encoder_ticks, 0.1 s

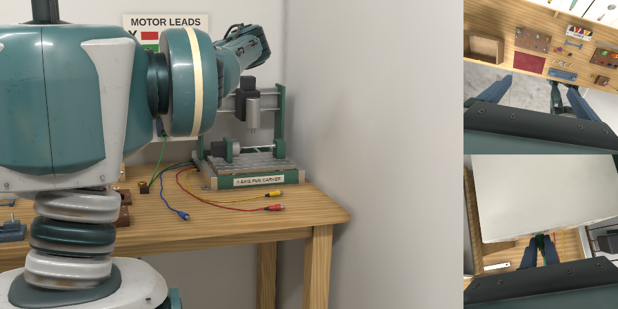R joints 100 36 -116 75 -95 52 -136, 653 -251 146, 46 0 -89, -1 -100 0, 15. L joints -21 130 33 84 127 -98 16, 429 392 407, 0 0 -100, 0 -100 0, 110. Torso joints 458. Base. Camera -813 -57 499, 93 -25 -28, -26 -97 1
3189,2463,732,2897,962,2642,496,15,1807,3530,2422,3009,3489,933,2231,110,458,0,0,2048

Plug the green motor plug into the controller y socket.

3189,2463,732,2897,963,2642,495,33,1807,3529,2422,3009,3489,933,2231,110,458,0,0,2048
